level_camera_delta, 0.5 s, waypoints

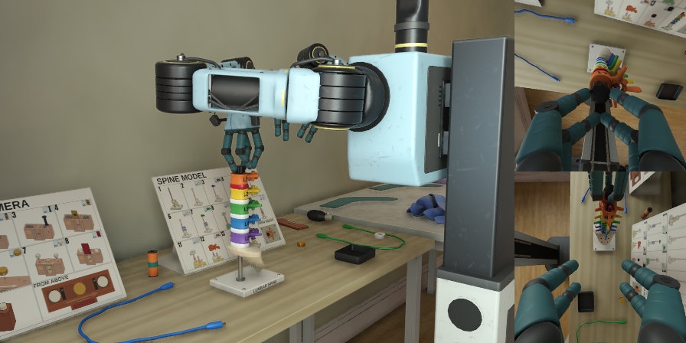R 95 95 1315, -26 92 -29, -74 0 67, 57, tips 19 -37 131, 19 37 131, -19 37 131, -19 -37 131. L -31 157 1184, 7 100 -5, 56 0 83, 22, tips 19 19 131, 19 -20 131, -19 -6 126, -19 7 127. Base. Camera 466, 0 15 99, 100 1 0

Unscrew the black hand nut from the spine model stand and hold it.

R500500499500500500501t500500499i500500500m500500500r500500499 L498500520500357500486t500490496i500516494m500503499r500497498 B501500500
